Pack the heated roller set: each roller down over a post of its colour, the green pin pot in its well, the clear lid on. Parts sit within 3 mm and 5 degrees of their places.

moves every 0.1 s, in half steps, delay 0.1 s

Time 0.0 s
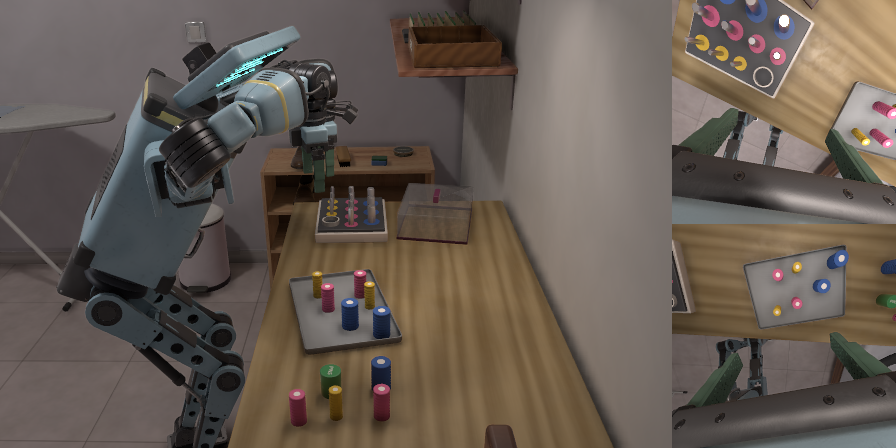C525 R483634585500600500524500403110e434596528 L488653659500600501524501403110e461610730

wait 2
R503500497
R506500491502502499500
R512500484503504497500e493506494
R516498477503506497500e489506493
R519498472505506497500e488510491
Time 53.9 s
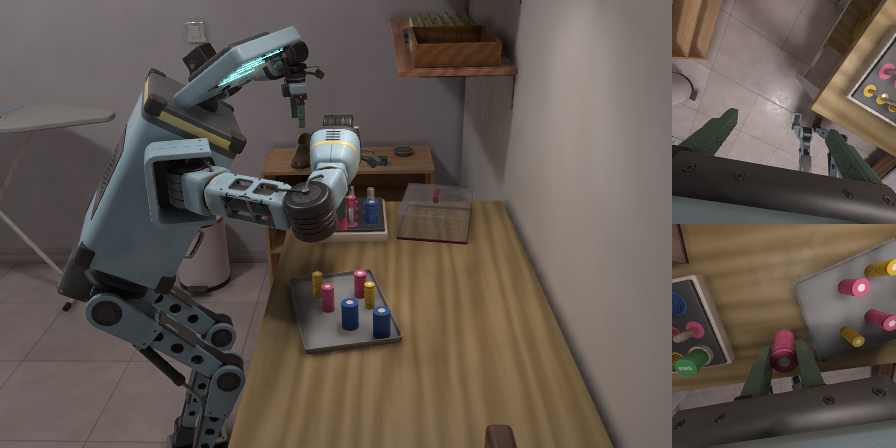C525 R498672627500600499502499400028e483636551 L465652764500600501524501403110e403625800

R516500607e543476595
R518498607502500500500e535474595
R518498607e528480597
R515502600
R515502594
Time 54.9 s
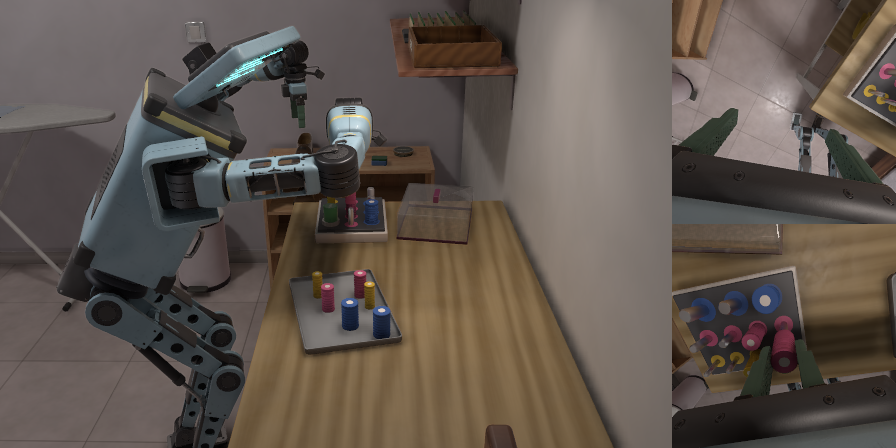C525 R504674671500600500502500400028e496631595 L465652764500600501524501403110e403625800

hold
R500510500
R500520502
R500524500
R500526500
R500536500
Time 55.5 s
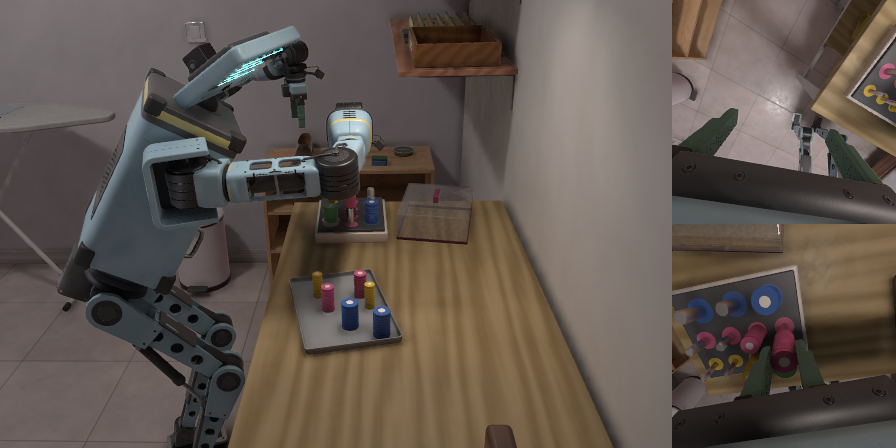C525 R504678671500600500502500400028e497633595 L465652764500600501524501403110e402625800

R500546500
R500548500
R500542500e500514500
R500528500
R500514500500500500511
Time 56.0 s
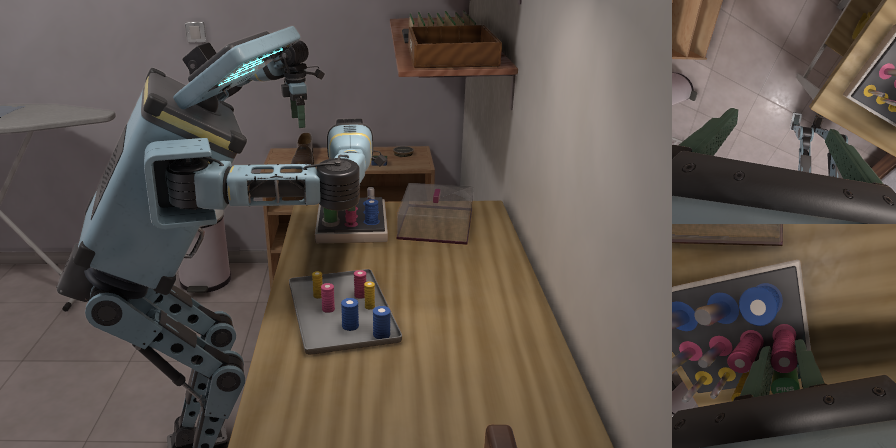C525 R504689671500600500502500400028e497639594 L465652764500600501524501403110e402625800

R500506500
hold
hold
R500496500
R500480500
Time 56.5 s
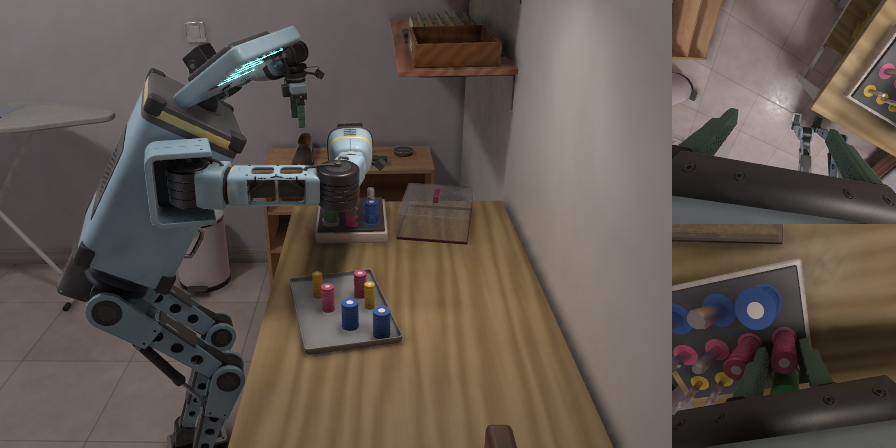C525 R504691671500600500502500400039e497640594 L465652764500600501524501403110e402625800

R500460500
R500444500
R498438500
R500450500
R500470500
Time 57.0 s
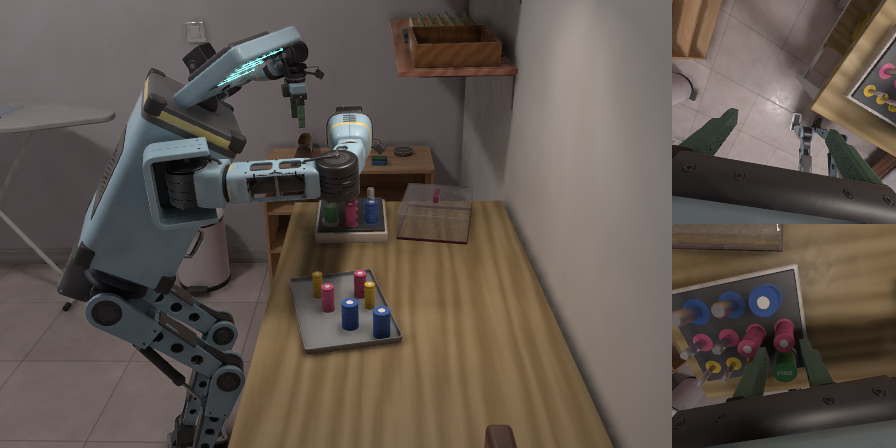C525 R504678671500600500502500400039e497634595 L465652764500600501524501403110e402625800

R500486500
hold
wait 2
B501503500
B504508499
B506514499
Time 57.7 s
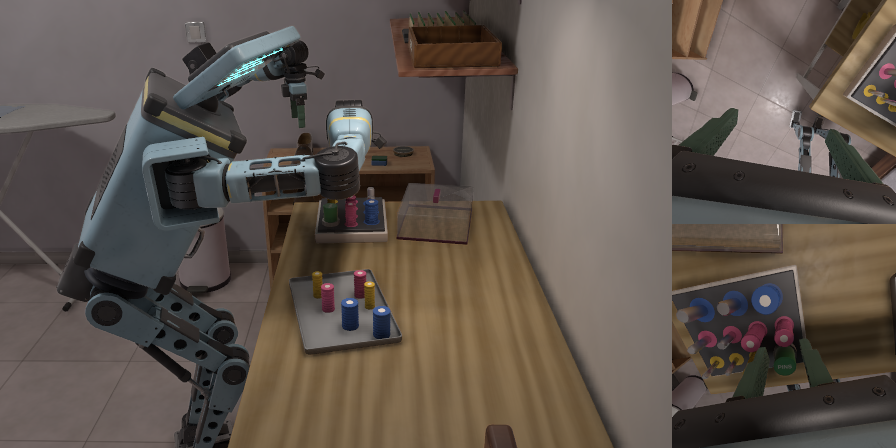C525 R504676671500600500502500400039e497632595 L465652765500600501524501403110e403625800

B509520499
B511525499
B512528498
B514531498
B515534498
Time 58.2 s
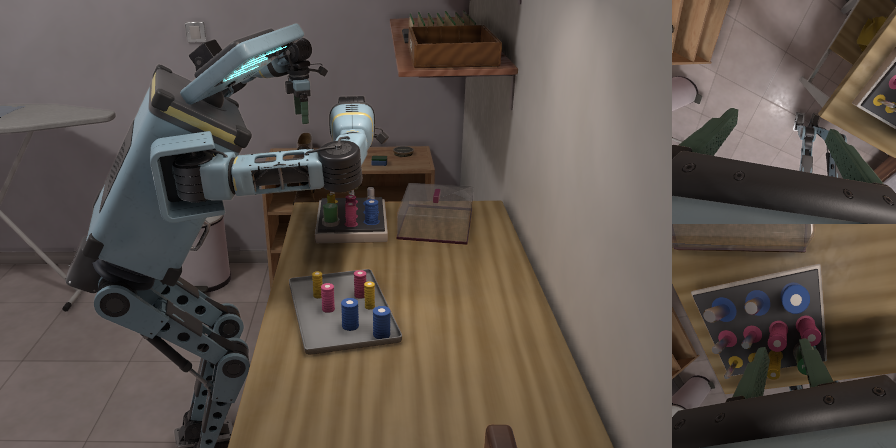C525 R506676683500600500502500400039e498633607 L468652777500600501523501403110e405625812

B515535497
B515535497
B515534498
B514532498
B513529498
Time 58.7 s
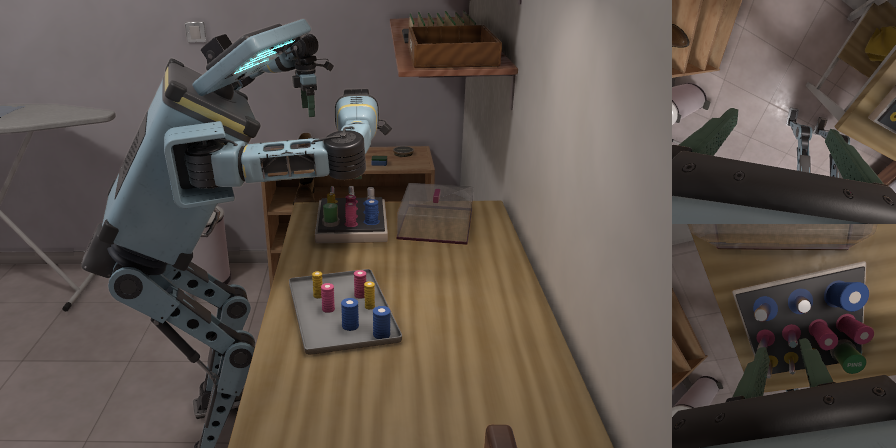C525 R510676702500600500501500400039e502632626 L472652796500600501522501403110e411625833

B512526498
B510522499
B507517499
B505511499
B502506499
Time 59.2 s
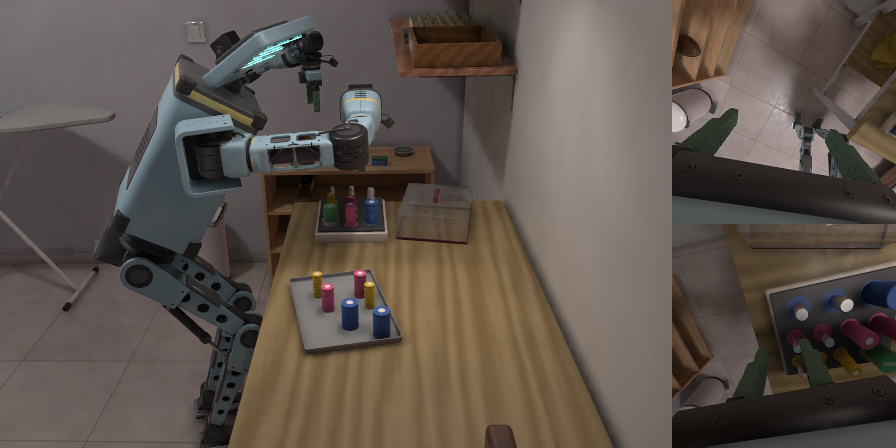C525 R513676716500600500500500400039e504632640 L476652811500600500522500402110e414625847

hold
hold
hold
hold
R501500496
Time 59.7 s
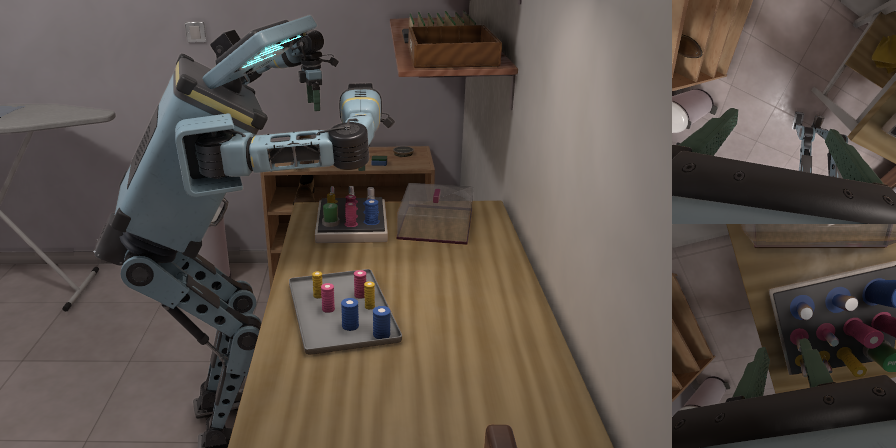C525 R513676717500600500500500400039e504632642 L476652812500600501522501402110e415625848

R498500473
R497500444500500500511
R498500415
R496500396
R495500390e470500392
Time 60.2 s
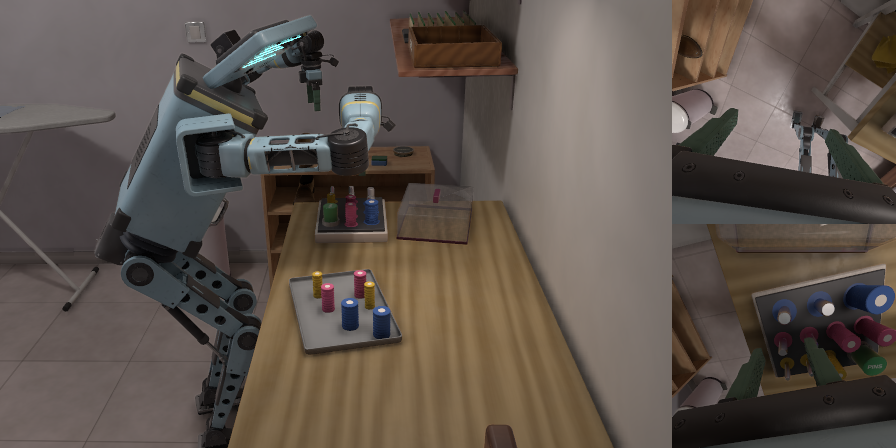C525 R513676706500600500500500400050e503634630 L476652812500600501522501402110e415625848

R494500386
R494500388
R496500388
R496500388
R494500388498500500500
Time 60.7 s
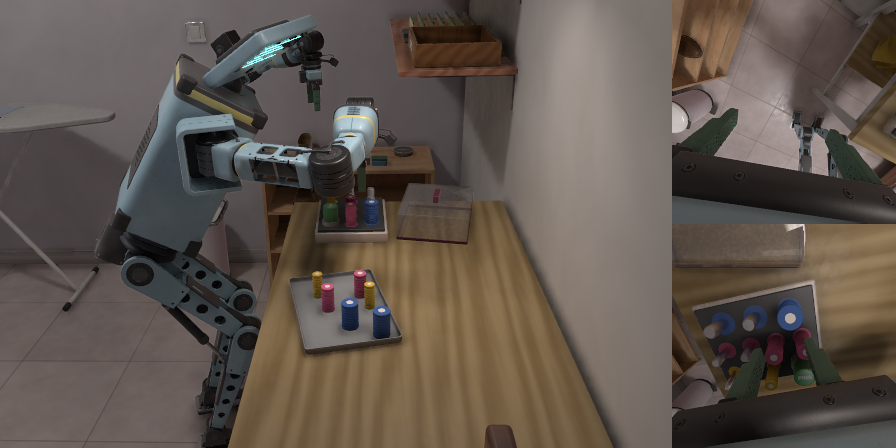C525 R512676675500600501500501400050e492635602 L476652812500600501522500402110e415625849

R494500386
R496500388e422498422
R496500388e420494431
R494500388
R494500388
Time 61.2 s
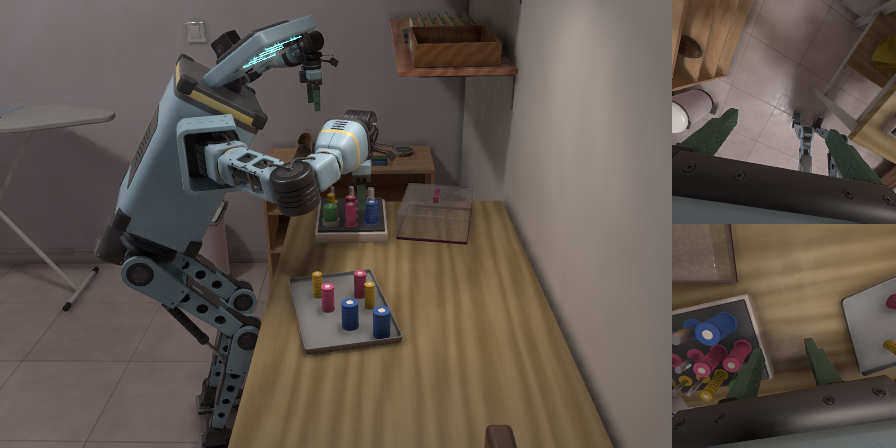C525 R511676644500600500500500400050e471635579 L476652812500600501522500402110e415625849

R496500388
R495502390
R494508388
R495516390
R495524392
